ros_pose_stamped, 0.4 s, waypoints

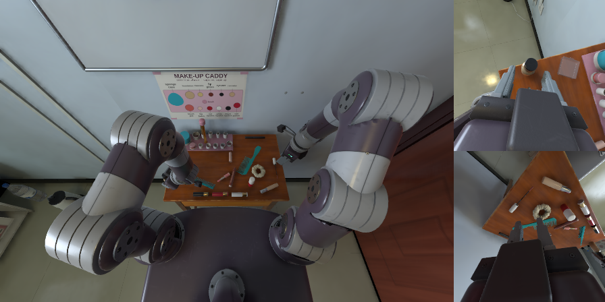R 377 -244 917, 10 17 -98, -82 58 1, 31. L 309 255 855, 26 54 -80, 91 -42 1, 57. Base. Head 0 57. Camera 11 -1 1546, 54 0 -84, 0 -100 0
right_pose: {position: {x: 0.3772, y: -0.2441, z: 0.9171}, orientation: {x: -0.457, y: 0.884, z: 0.052, w: 0.086}}
right_gripper: {position: 0.0308}
left_pose: {position: {x: 0.3092, y: 0.2549, z: 0.8553}, orientation: {x: -0.797, y: -0.514, z: -0.269, w: 0.167}}
left_gripper: {position: 0.0573}
base: {forward: 0.0000, left: 0.0000, turn_left: 0.000}
head: {pan: 0.001, tilt: 0.998}

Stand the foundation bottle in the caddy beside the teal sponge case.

right_pose: {position: {x: 0.3779, y: -0.2449, z: 0.9168}, orientation: {x: -0.457, y: 0.884, z: 0.052, w: 0.086}}
left_pose: {position: {x: 0.3102, y: 0.2604, z: 0.8364}, orientation: {x: -0.797, y: -0.515, z: -0.267, w: 0.167}}
base: {forward: 0.0004, left: 0.0002, turn_left: 0.000}
head: {pan: 0.003, tilt: 0.997}
